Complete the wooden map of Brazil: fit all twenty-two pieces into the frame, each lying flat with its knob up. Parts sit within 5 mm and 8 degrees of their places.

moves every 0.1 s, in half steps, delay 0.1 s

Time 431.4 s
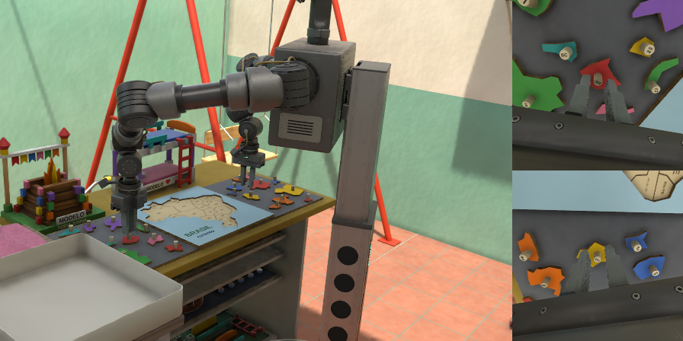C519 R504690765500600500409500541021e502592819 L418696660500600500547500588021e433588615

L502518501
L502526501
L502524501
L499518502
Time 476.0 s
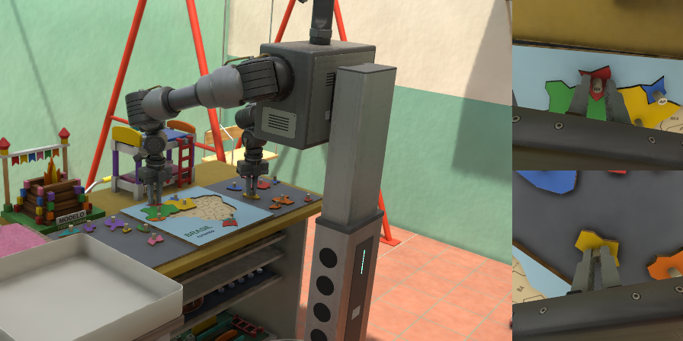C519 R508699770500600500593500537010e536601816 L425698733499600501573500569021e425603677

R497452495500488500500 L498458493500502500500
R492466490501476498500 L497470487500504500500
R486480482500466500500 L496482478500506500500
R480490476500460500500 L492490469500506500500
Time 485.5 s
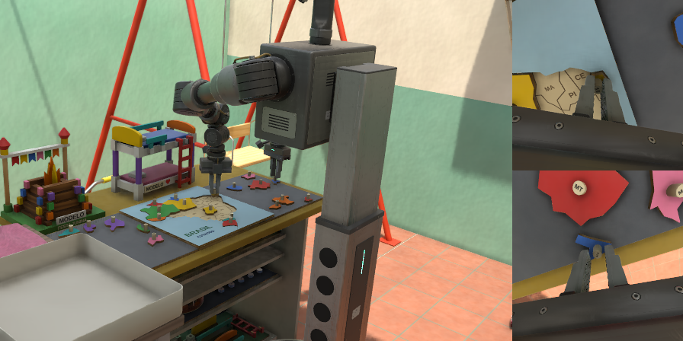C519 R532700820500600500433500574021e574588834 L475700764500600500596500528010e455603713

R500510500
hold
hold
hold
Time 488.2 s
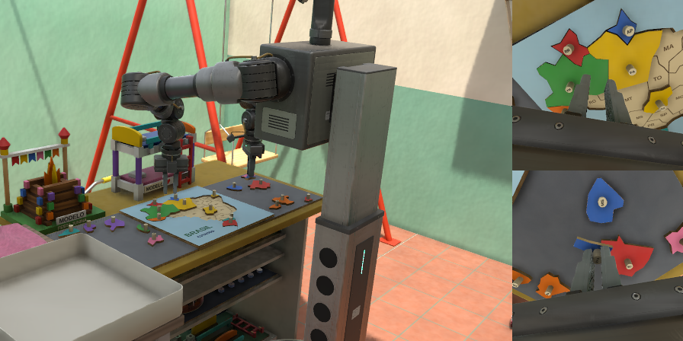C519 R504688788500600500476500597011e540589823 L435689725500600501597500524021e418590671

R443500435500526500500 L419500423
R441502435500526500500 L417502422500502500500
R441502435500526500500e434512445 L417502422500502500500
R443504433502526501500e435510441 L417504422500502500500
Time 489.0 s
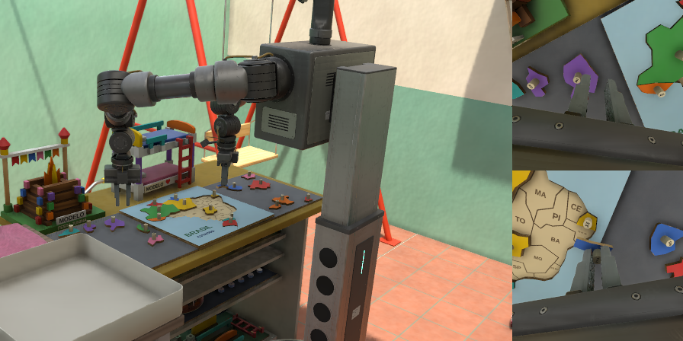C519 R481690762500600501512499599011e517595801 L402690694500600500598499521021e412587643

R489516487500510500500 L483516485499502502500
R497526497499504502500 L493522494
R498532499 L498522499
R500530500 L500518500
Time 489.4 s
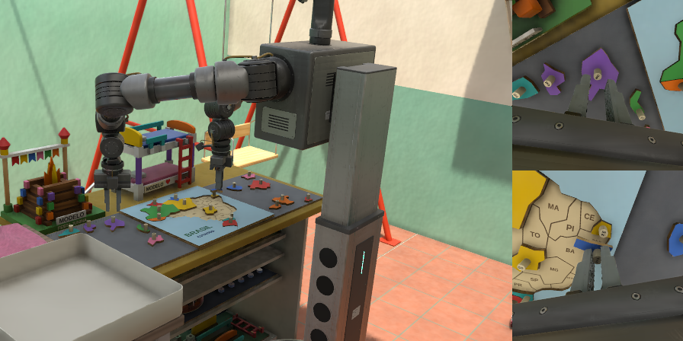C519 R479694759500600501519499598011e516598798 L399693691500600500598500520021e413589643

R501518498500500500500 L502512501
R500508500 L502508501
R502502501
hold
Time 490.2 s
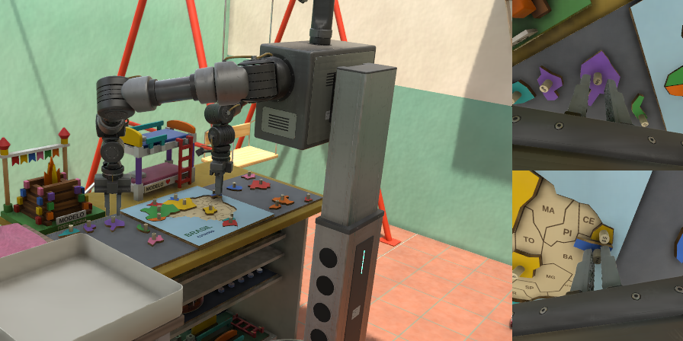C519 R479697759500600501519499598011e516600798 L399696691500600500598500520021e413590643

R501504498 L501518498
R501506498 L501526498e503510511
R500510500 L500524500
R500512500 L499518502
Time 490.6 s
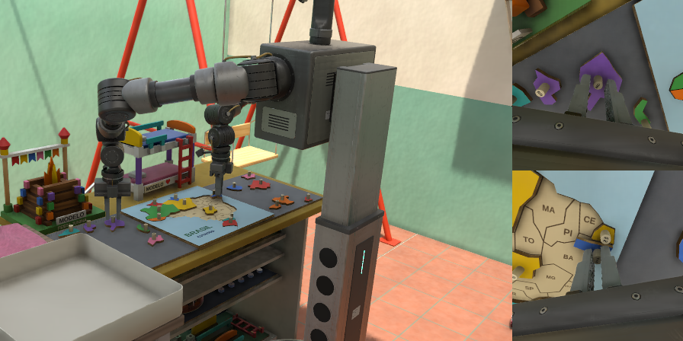C519 R479698759500600501519499598011e516601797 L399700691500600500598500520021e414592645

R501512502 L500510500
R499508502
R499504502
hold
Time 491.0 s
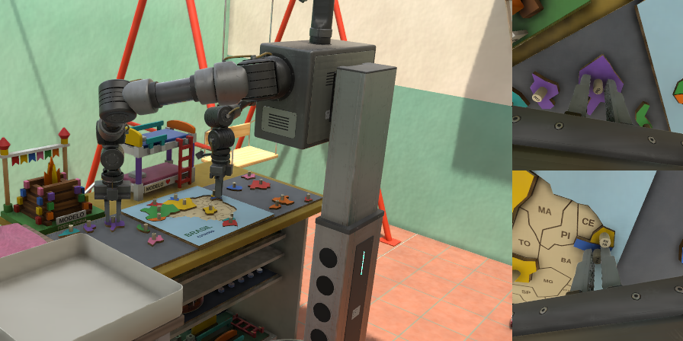C519 R479700759500600501519499598011e516602797 L399702691500600500598500520021e414593645

hold
R500500500500500500510 L500500500500500500479
hold
hold
hold
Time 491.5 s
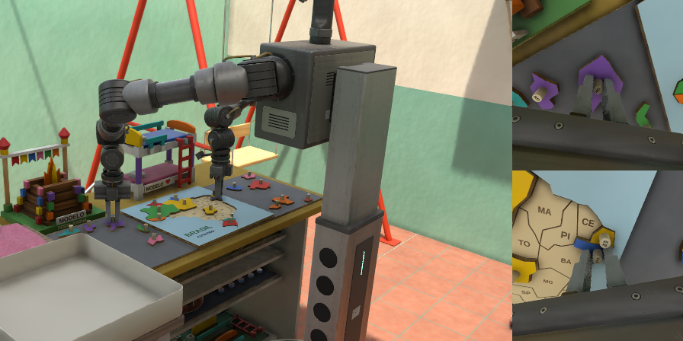C519 R479700759500600501519499598021e516602797 L399702691500600500598500520011e414593645

R500492500 L500492500
R500480500 L500478500
R502468501 L502462501
R504458501 L504450501500502500500
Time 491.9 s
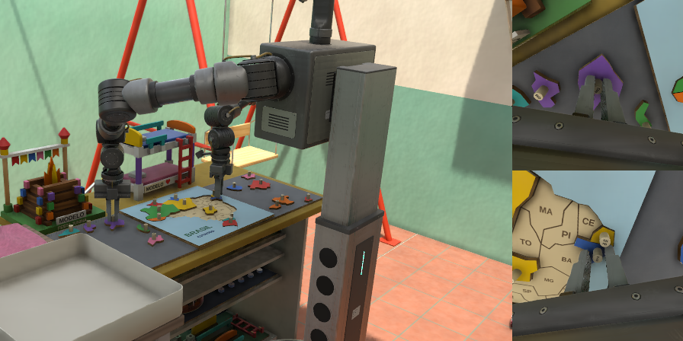C519 R479698759500600501519500598021e516600798 L399699691500600500598500520010e413591644

R518458503 L517452507500506500500
R534468505 L535464518500510500500
R558482509 L560480531499514498500
R581490515e538490545 L583488545500516500500
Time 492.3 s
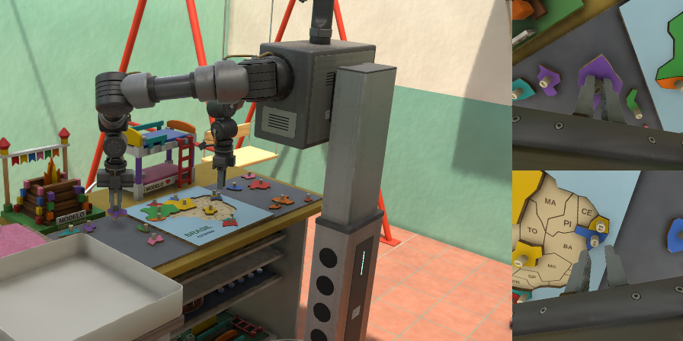C519 R483691760500600501519499598021e519596803 L403691693500600500599500515010e412587644

R597492518501498498500e539478548 L600492552500518500500e502500548
R603494517e540478546 L606494553500518500500
R606494516498498499500e550488546 L606494553501518498500
R605496518498498499500 L606496553501518498500
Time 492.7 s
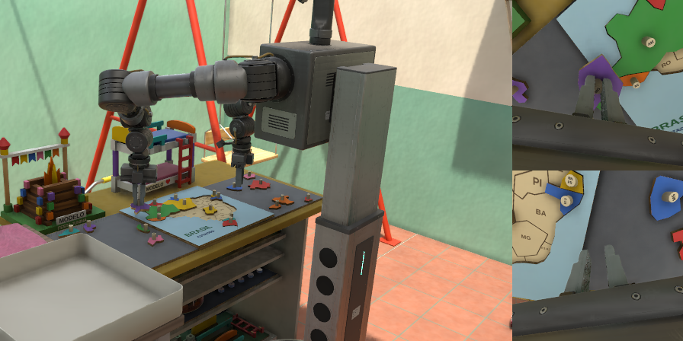C519 R502689763500600501518499598021e528593813 L423689703500600500600500503010e413587654

R603496517 L606496553500518500500
R601498517 L604498553498516499500
R601500517501498498500 L606500553498516499500
R603502517 L606500553501518498500e538514591
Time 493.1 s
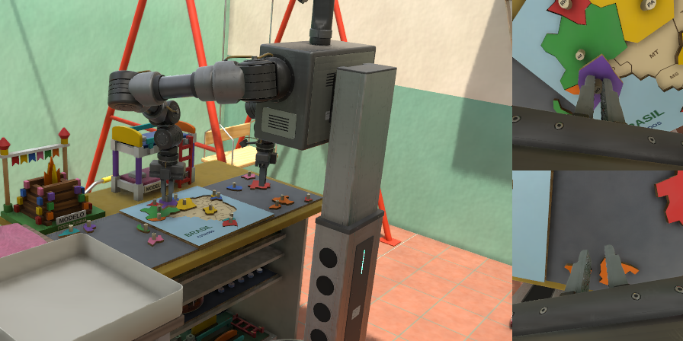C519 R523688767500600500517500599021e540595821 L444689714500600500600500491010e418591670

R603502517 L604502553500518500500e542514590
R603502517500498500500 L604502553500518500500e550514592
R601504517 L604504553500518500500e556514592
R601506517 L602504552500518500500
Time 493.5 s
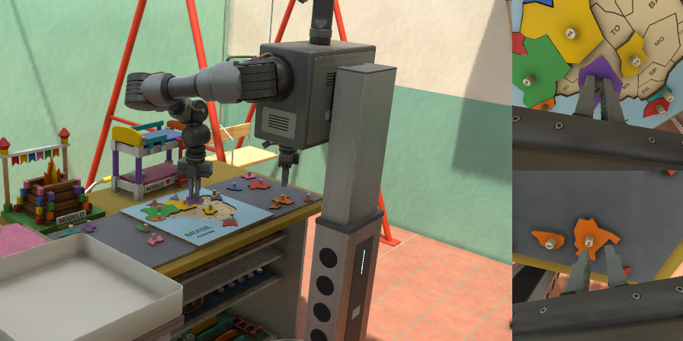C519 R544689770500600500516500599021e556598827 L466689725500600500598500479010e428594689

R590506514e604524522 L591504545500516500500
R570506510e593518515 L573504536501514498500
R544510506500498500500e566512507 L544510522501512498500
R522516502 L520518510
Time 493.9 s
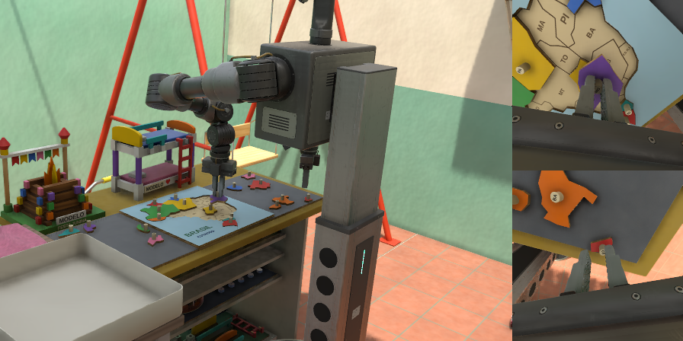C519 R561690773500600500515500599021e574601831 L483690734500600500595499468010e438596701

R506522502 L505526503502504501500
R500522500 L502532501
R500520500 L502530501500500500500
R502514501 L500518500
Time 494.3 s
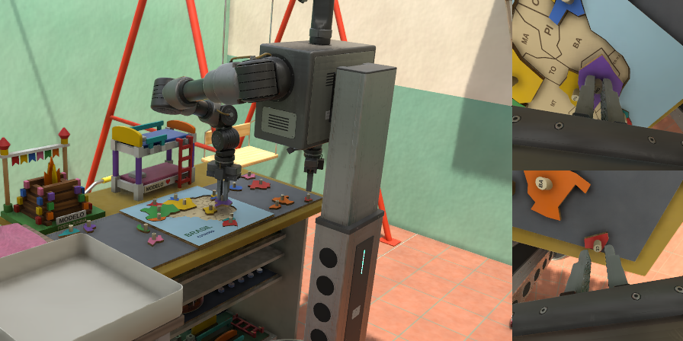C519 R562694773500600500514500599021e578604830 L484696734500600500594500465010e440601702

L498508499
hold
R499500498
hold
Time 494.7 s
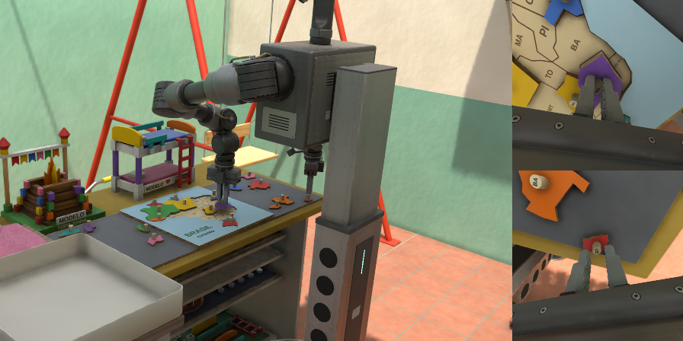C519 R563696774500600500515500599021e579605830 L484697734500600500594500466010e441601701

hold
R500502500 L502500501
R500508500 L502502501500502500500
R500518500 L500504500
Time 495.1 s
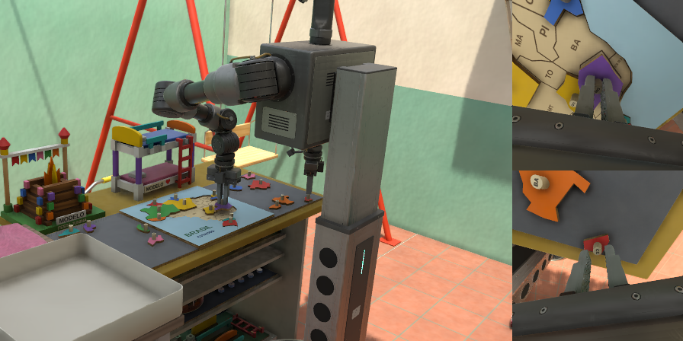C519 R562696773500600500515500599021e580605830 L484697734500600500594500465010e441601701

R500526500 L500504500
R500524500 L500508500
R500518500 L500512500
R500510500 L500516500
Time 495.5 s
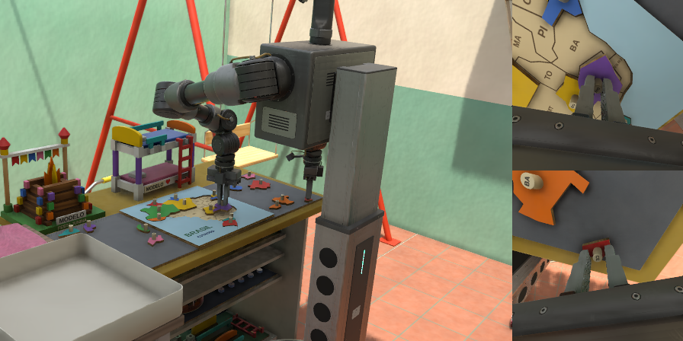C519 R562701774500600500515500599021e582608829 L484698734500600499594500465011e441602702

L498516499
hold
hold
hold
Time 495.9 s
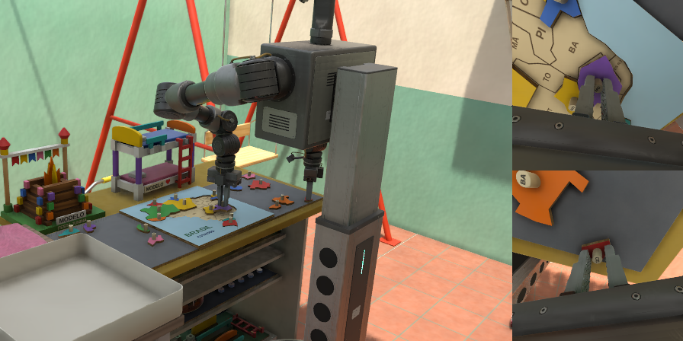C519 R563702773500600500515500599021e583608829 L484699735500600499594500465011e442603702

hold
hold
R498498499
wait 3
L498500499
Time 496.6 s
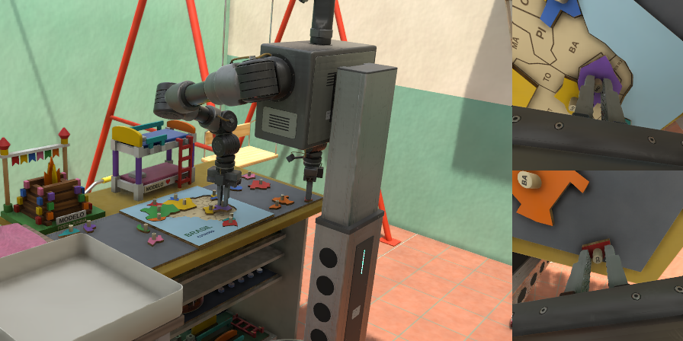C519 R563701773500600500515500599021e582608829 L484699735500600499594500465010e441603702

L500490500
L500488500504496499500
L501492498507492498500
L501496498511488497500
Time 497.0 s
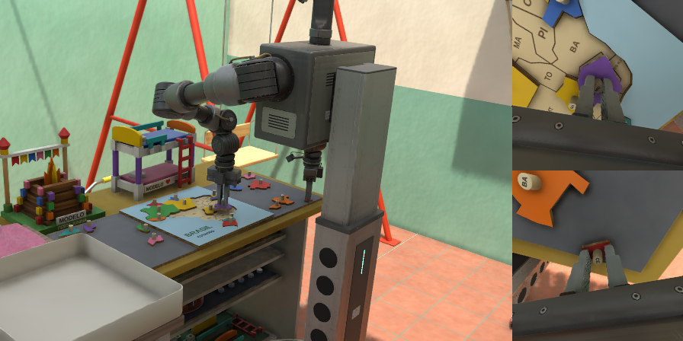C519 R562701774500600500515500599021e582608829 L484698735501600501594500466010e440602700

L501496498514486495500
L499496498511488497500
L498498499509490496500
hold
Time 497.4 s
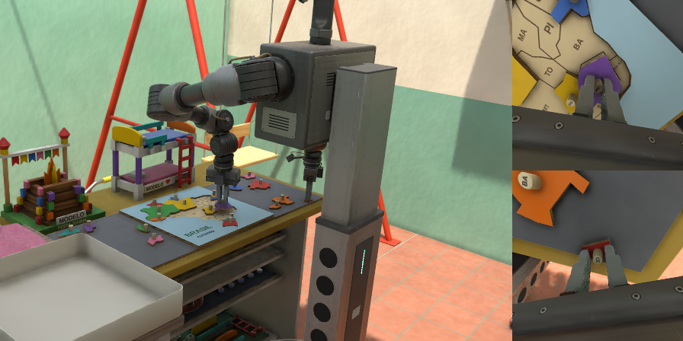C519 R562701773500600500515500599021e582608829 L484697734503600510597500475010e436603695

R500500500
hold
hold
L501502498
L501504498
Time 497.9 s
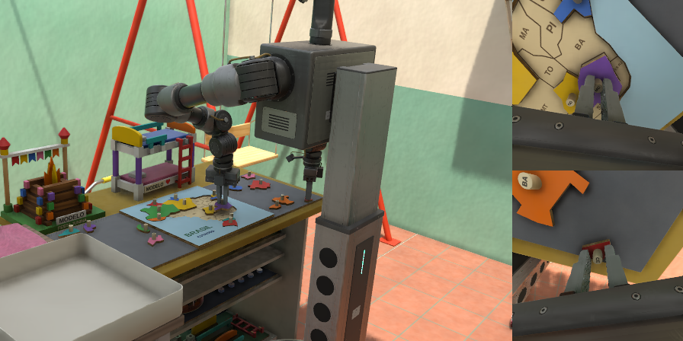C519 R562701773500600500515500599021e582608829 L484697734503599511597500476010e436604695

L500510500
L500514500
L500514500
L500510500
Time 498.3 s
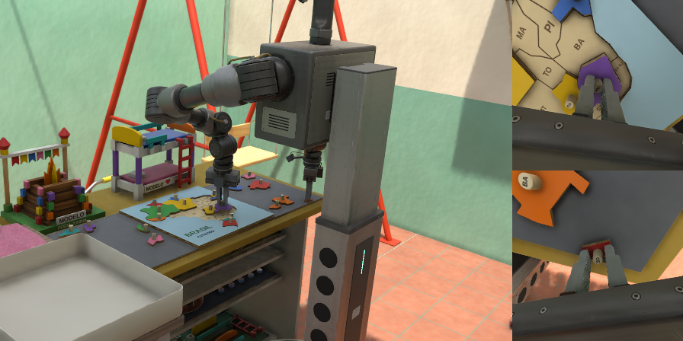C519 R562701773500600500515500599021e582608829 L484699734503599511597500476010e436605694

hold
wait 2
R500500500500500500479 L500500500500500500510
R498500499
hold
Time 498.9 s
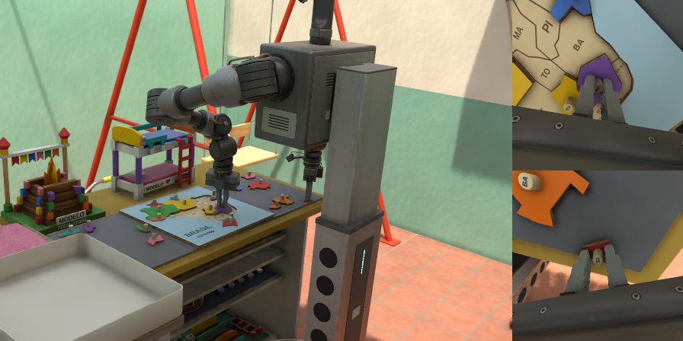C519 R562701773500600500515500599020e582608829 L484700734503599511597500476010e437606694

hold
hold
hold
R500492500 L501494498
R500478500 L501482498
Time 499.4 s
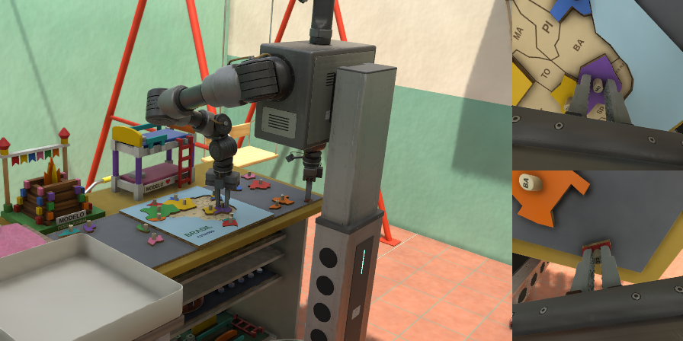C519 R562701773500600500515500599011e582608829 L484700734503599511597500476020e436606694

R498464499 L499468498e494474507
R496452499501496498500 L497458497e492466508
R484454498501488498500 L490460489e487466501
R464466495501478498500 L483470473498500499500e477476484
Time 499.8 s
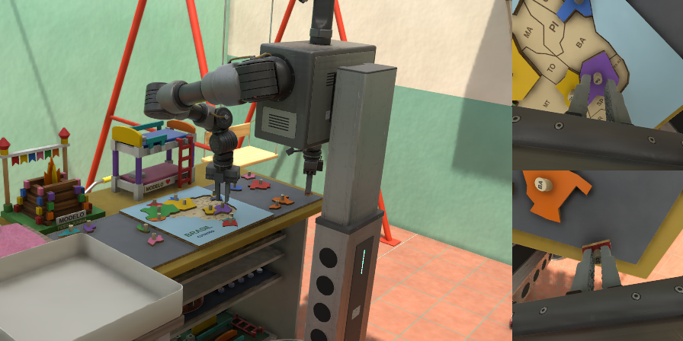C519 R561692773500600500511500599011e575603830 L484692734503599511597500476020e434600695

R436480491500470500500 L468482450496502501500
R408490488500466500500 L452490431
R390492485500464500500 L441494418496502501500
R385494482500464500500 L440496414496504501500
